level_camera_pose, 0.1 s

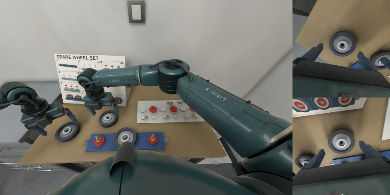R -213 415 308, 0 100 0, 100 0 4, 110. L -400 414 227, 0 100 0, 84 0 54, 110. Base. Head -10 45. Camera 485, 0 70 71, 100 0 0
R447604327500600500600500504110 L400604307500600500584500554110 B500500500 E500500

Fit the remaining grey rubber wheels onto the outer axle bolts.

hold
